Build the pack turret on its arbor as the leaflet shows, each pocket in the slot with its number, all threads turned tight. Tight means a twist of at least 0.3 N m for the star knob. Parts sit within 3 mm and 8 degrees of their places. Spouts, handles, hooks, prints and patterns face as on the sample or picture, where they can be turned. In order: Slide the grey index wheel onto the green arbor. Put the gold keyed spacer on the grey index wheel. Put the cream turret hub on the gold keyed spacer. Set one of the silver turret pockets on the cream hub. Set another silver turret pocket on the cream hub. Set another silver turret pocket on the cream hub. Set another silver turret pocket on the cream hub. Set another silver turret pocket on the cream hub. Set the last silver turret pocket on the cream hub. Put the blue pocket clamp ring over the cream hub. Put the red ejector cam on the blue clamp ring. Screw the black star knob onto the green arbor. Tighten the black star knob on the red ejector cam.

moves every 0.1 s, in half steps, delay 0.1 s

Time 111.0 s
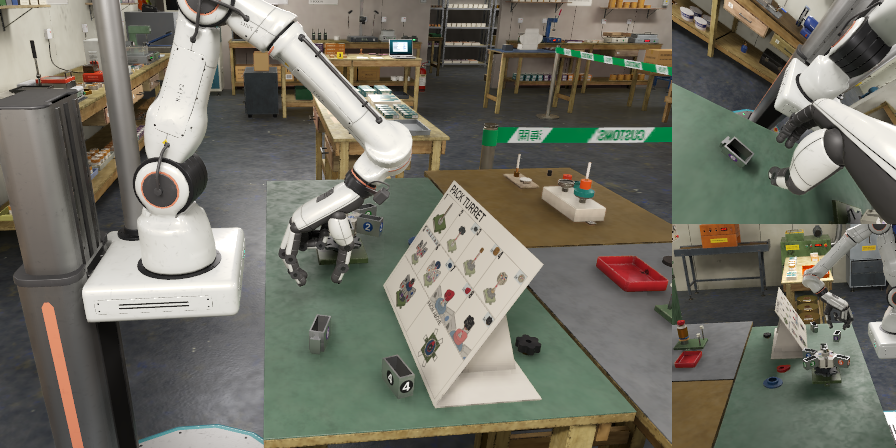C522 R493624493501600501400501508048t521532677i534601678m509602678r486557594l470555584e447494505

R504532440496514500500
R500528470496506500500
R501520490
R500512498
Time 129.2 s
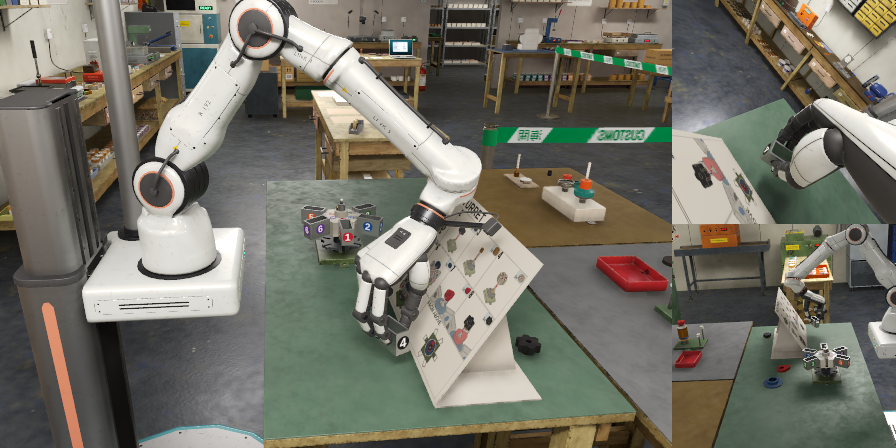C522 R526628460500600500418500443023t522544676i533588678m509588678r486557586l470557577e468504499

R481470599502454500500r499501496l500501497
R481472599502452500500
R481472595502452502500r499501497l500501497
R481474593502450502500
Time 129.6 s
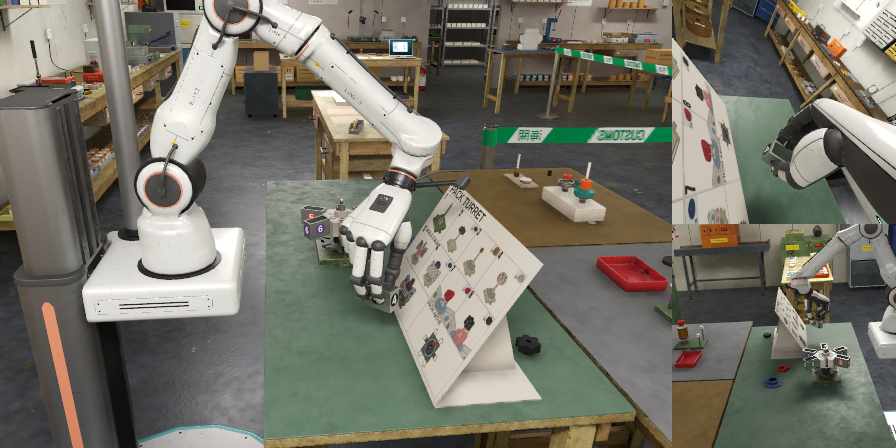C522 R523621482500600500443500418023t522544676i533588678m508588678r486559582l470558574e454496510

R484474589502450500500i497481493r500502498l500501499
R482474589502448500500
R484474587502448500500
R484474589502446500500
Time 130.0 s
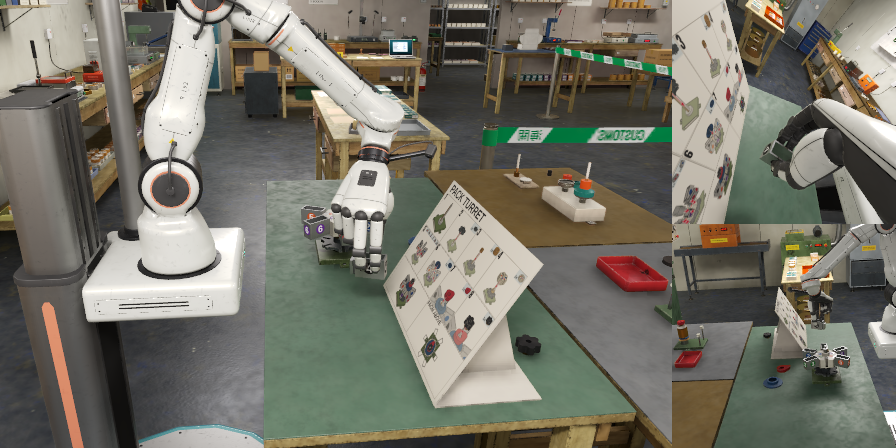C522 R519616503500600499479499402023t522544676i533588678m508588678r486560580l469559572e440492514

R484476589502446500500
R484476587504446500500
R486474587504446500500
R484474587502446502500
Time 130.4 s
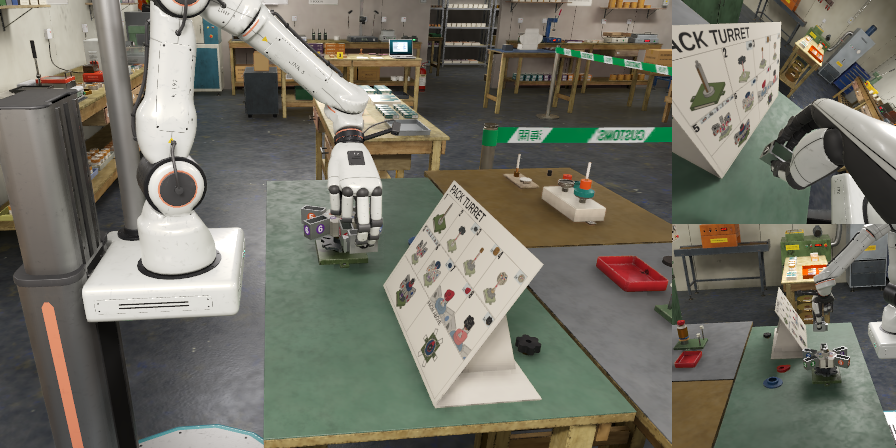C522 R516611523500600499520499402023t522544676i533588678m508588677r486560579l469559572e428490513

R486474585502446502500
R486474589504446500500
R484474589504446500500
R484474587504448500500
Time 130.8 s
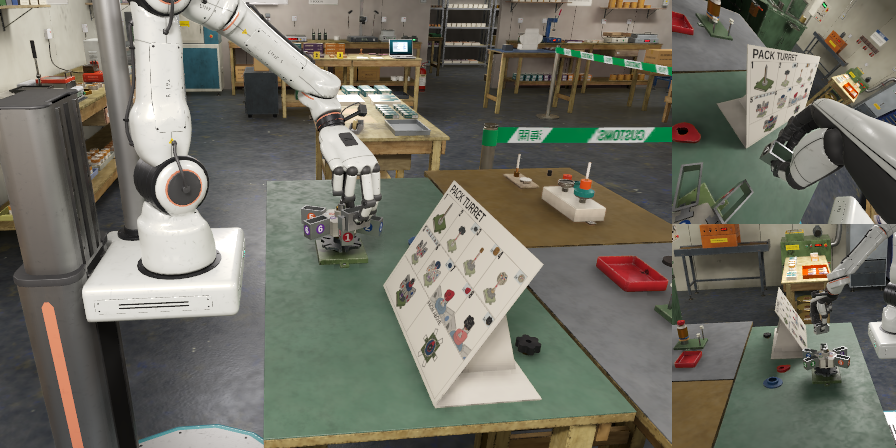C522 R513606540500600498554499416023t522544676i533588678m508588677r486560579l469559572e421489509

R486472591504446500500
R485472593504448500500t503536486r499501500
R485472595504448502500
R485474595504450502500
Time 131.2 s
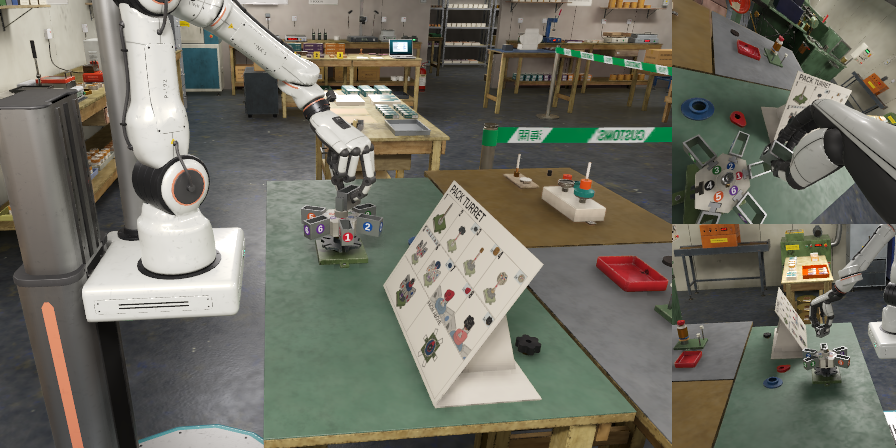C522 R509600563500600499586499448023t521544676i533588678m508588677r486560579l469559572e417489506

R485478599504452500500
R485486601504454500500
R485506599504458500500
R487526593504462500500
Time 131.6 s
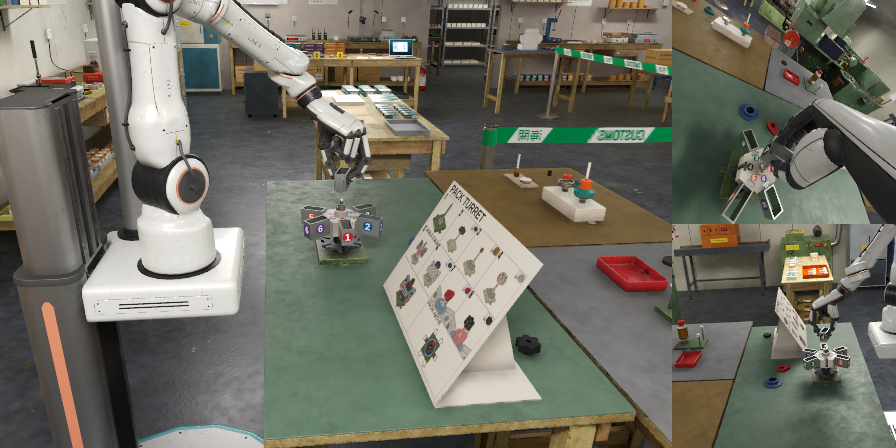C522 R505596585500600499599500483023t521544676i533588678m508588678r485561580l469559573e419489508

R491548568504468500500
R495562540504474500500
R499558518504484500500
R502540504504494500500
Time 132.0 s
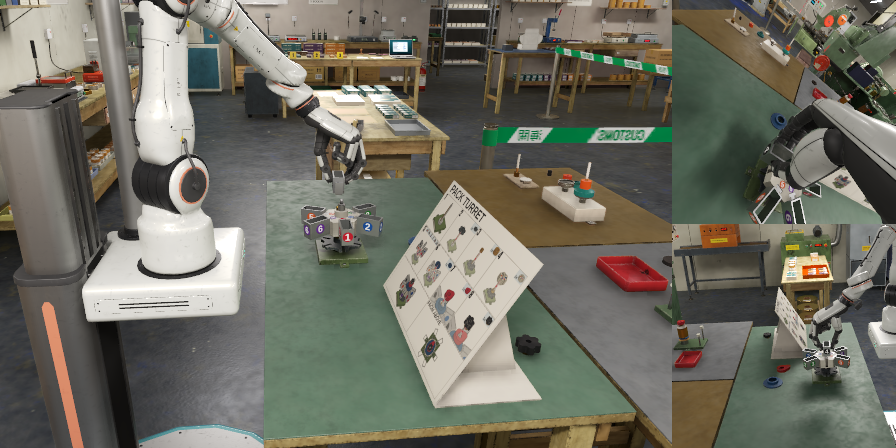C522 R502604600500600498600500507023t521544676i533588678m508588678r485561580l469559573e424490516

R502524496
R502512496
R502502498
hold
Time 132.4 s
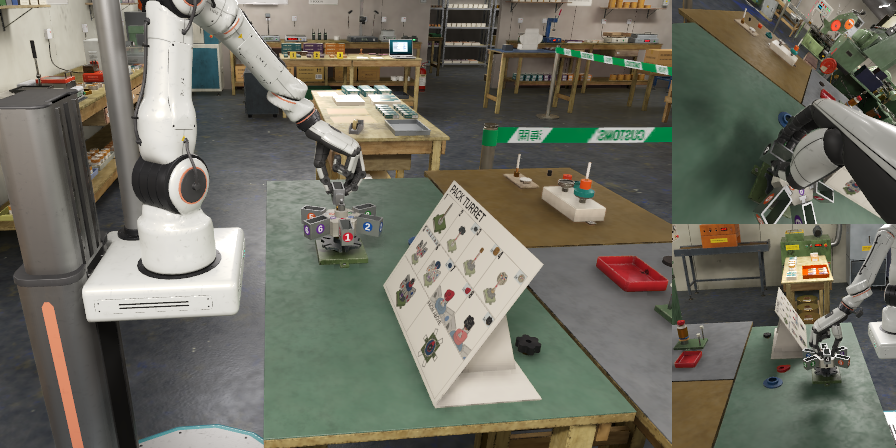C522 R502612602500600500599500512023t521544676i533588678m508588678r485561580l469559573e425490519

Rt502535487
hold
hold
hold
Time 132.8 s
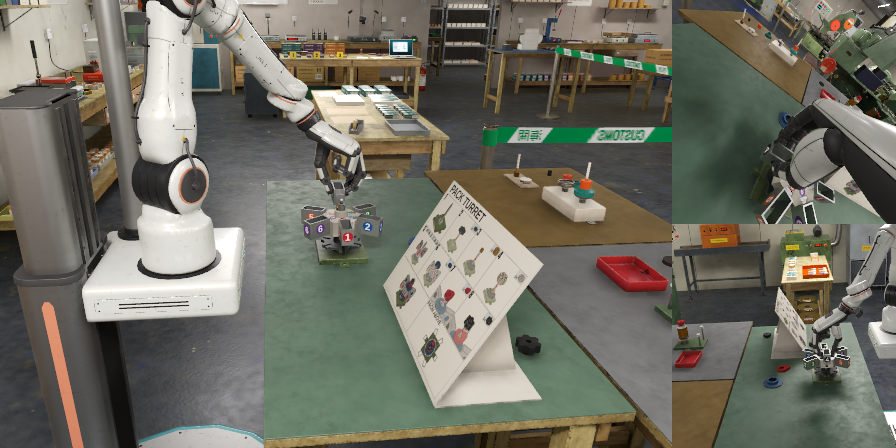C522 R502612602500600500599500512023t521544676i533588678m508588678r485561580l469559573e426490519

hold
hold
hold
R500498494
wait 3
R498502500498498500500
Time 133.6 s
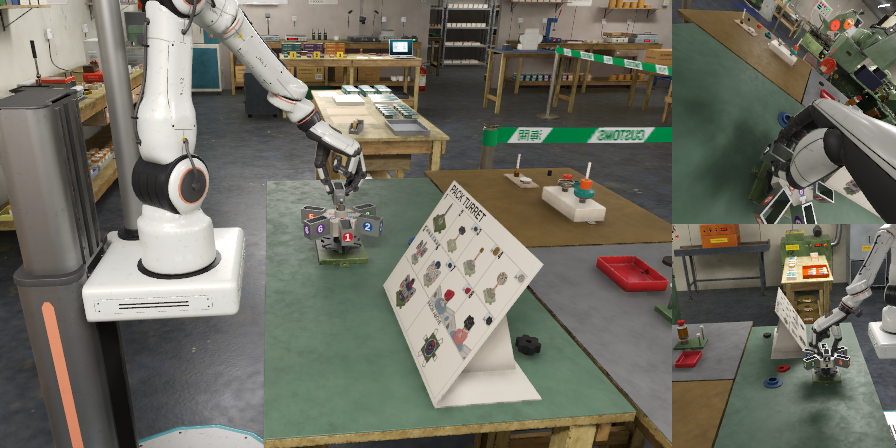C522 R502612601500600500599500512023t521544676i533588678m508588678r485561580l469559573e425490519

R496504500494496498500
R494506500494496496500
R494508500496498498500
R496510498
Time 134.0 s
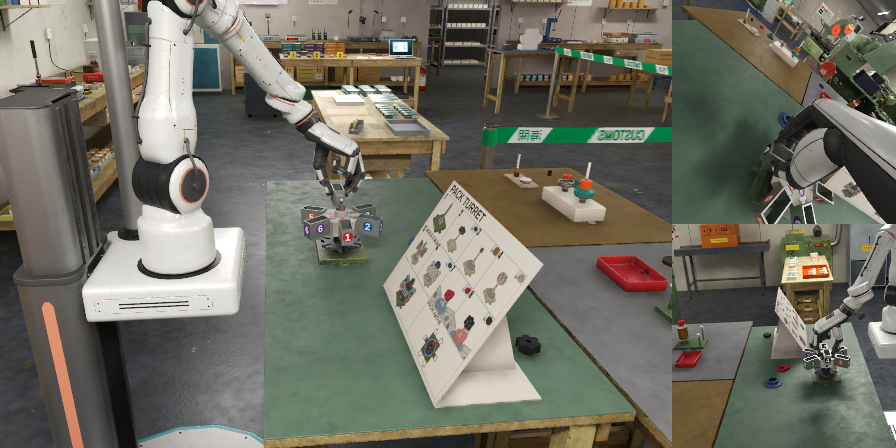C522 R502614601502600497599499514023t521544676i533588678m508588678r485561580l469559573e426490520

R500508498
R502504496
R502502496
R498504496
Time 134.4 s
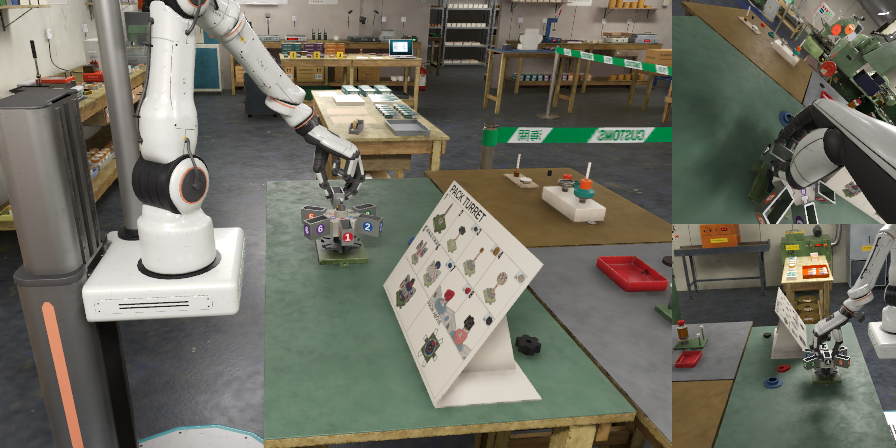C522 R502615601502600496599499514023t521544676i533588678m508588678r485561580l469559573e427490521

R498506496
R498508496
R500508498
R500508498500502500500
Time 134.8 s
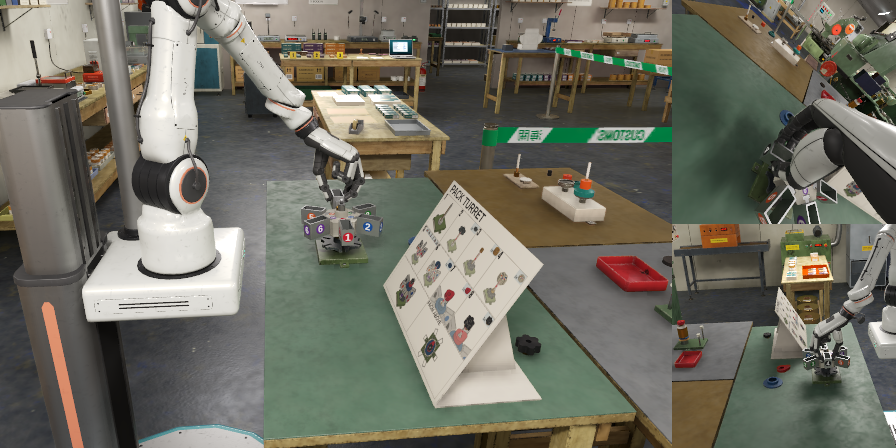C522 R502617601502600496599499514023t521544676i533588678m508588678r485561580l469559573e427491522

R502508496
R500510496500502500500
R500510498
R500510498
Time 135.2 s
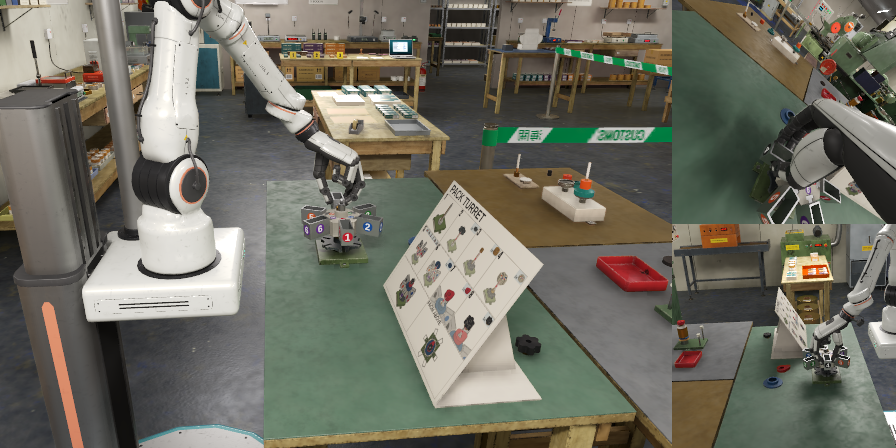C522 R502620601501600496599499513023t521544676i533588678m508588678r485561580l469559573e428491524

R500508498500502500500
R500508498
R500510498
R500510498
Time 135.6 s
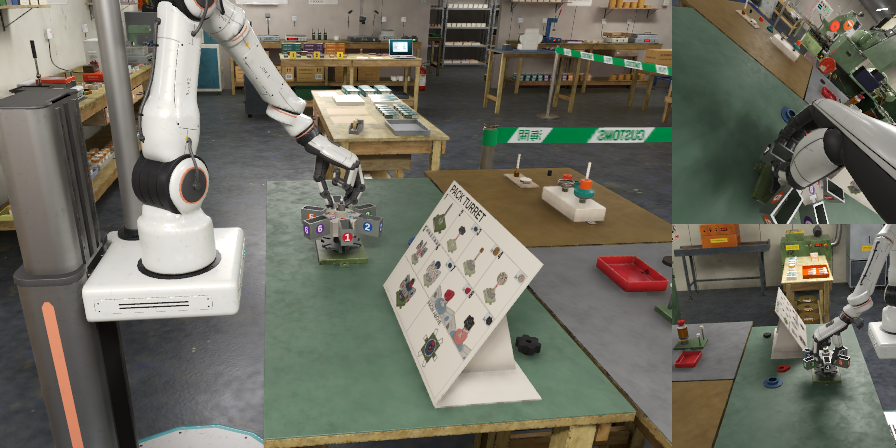C522 R502622601501600496599499512023t521544676i533588678m508588678r485561580l469559573e429491525

R500508498
R500504496
R500502496
R500502498
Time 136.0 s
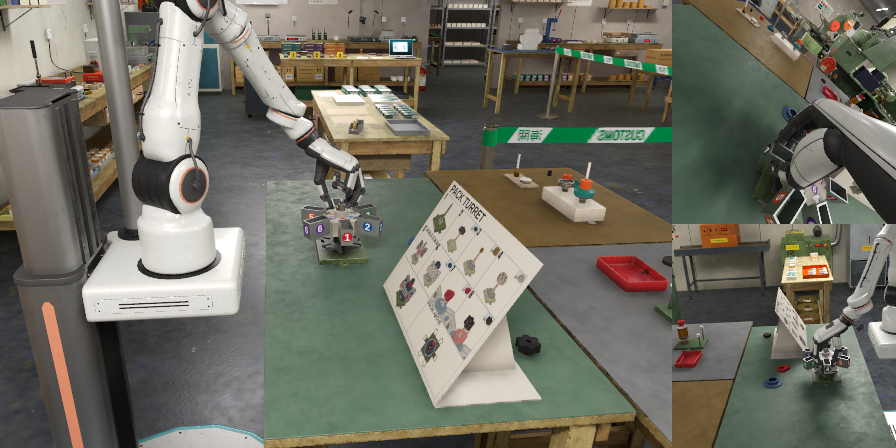C522 R502624601501600496599499512023t521544676i533588678m508588678r485561580l469559573e430492527

hold
hold
Rt503530489i498484494m500485493
Rt501513497i499493498m500493498
Rt500499500i500501500m499500500
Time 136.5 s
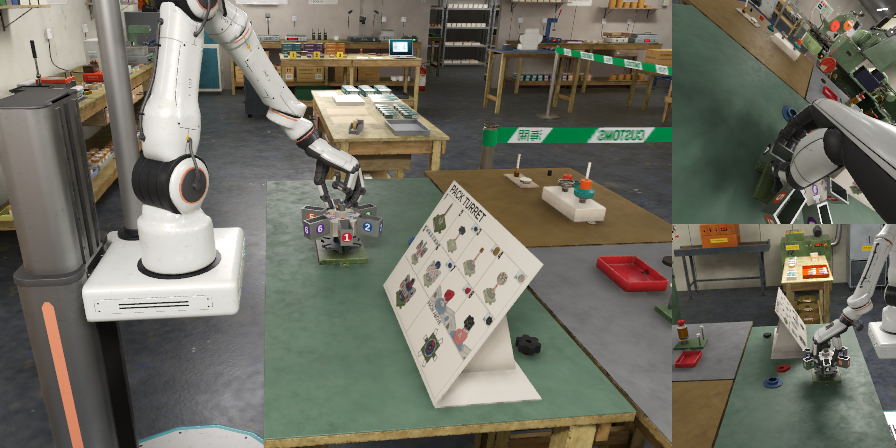C522 R502624601501600496599499512023t521543676i533588678m509588677r485561580l469559573e430492527

R498498496m499501500
R498490496t500499500i500502500m500502500
R500478498t500499500i500502500m500502500
R502452498500502500500t500496500i500504500m500504500r500500501l500500501
